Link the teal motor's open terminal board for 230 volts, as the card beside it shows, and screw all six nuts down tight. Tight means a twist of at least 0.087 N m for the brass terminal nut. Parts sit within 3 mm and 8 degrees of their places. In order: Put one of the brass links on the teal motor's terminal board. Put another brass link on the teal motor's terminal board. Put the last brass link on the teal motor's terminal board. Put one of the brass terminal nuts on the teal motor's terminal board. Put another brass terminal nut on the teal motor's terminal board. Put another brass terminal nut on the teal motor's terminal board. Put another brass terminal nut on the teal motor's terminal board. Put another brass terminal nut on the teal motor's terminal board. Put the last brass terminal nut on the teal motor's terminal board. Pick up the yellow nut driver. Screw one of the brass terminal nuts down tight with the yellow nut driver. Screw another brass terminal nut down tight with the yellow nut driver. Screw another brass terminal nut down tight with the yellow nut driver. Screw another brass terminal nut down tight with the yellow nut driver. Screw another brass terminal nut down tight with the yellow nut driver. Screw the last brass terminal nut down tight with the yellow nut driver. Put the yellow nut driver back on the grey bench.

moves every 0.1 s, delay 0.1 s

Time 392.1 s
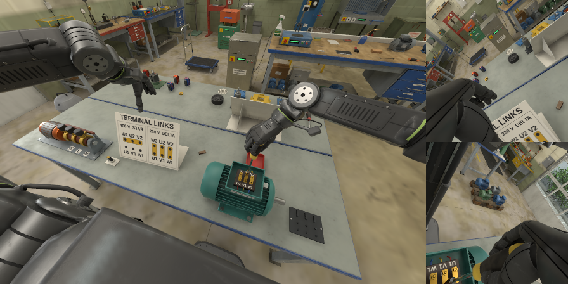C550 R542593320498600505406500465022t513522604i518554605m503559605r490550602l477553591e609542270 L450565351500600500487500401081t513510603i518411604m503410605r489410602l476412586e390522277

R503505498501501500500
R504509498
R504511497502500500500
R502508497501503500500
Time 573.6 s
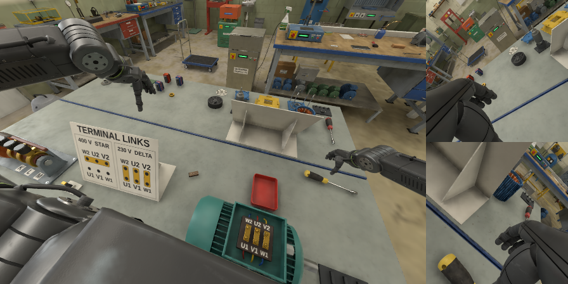C550 R634633329499600495533505594070t513498605i518581605m503581605r489581602l477581589e628552241 L450564352500600500487500401081t513510603i518411604m503410605r489410602l476412586e390521278

Re500495499
R500496499
hold
hold
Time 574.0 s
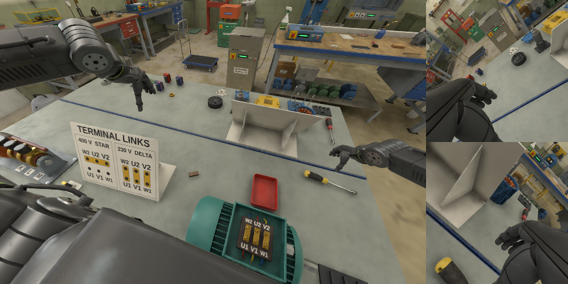C550 R635626329498600495533505594070t513498605i518581605m503581605r489581602l477581589e628550240 L450564352500600500487500401081t513510603i518411604m503410605r489410602l476412586e389521278

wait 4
R499499500
hold
hold
hold
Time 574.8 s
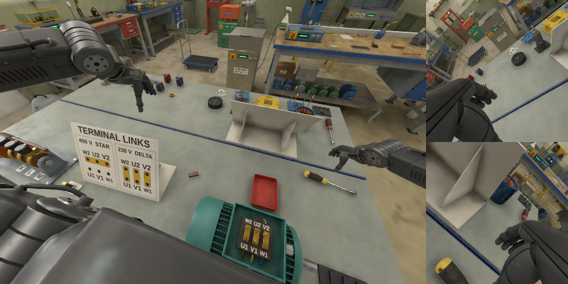C550 R634626329498600495533505594070t513498605i518581605m503581605r489581602l477581589e628550240 L450565352500600500487500401081t513510603i518411604m503410605r489410602l476412586e389522278

hold
hold
hold
hold
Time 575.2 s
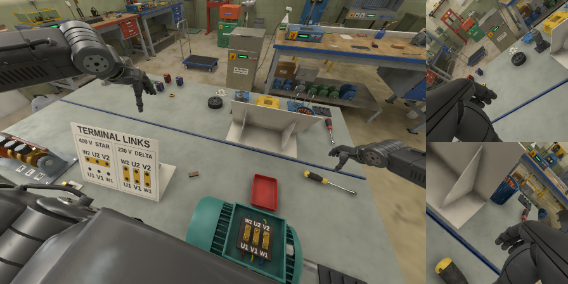C550 R634626329498600495533505594070t513498605i518581605m503581605r489581602l477581589e628550240 L450565352500600500487500401081t513510603i518411604m503410605r489410602l476412586e389521278

hold
hold
hold
hold
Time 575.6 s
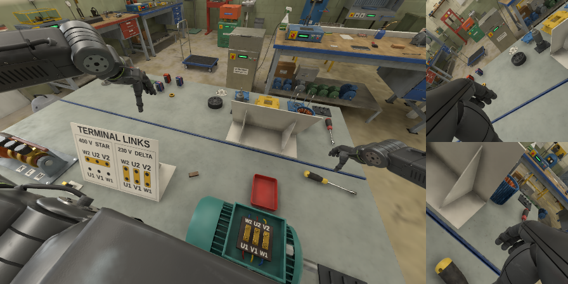C550 R634626329498600495533505594070t513498605i518581605m503581605r489581602l477581589e628550240 L450565352500600500487500401081t513510603i518411604m503410605r489410602l476412586e389521278

done
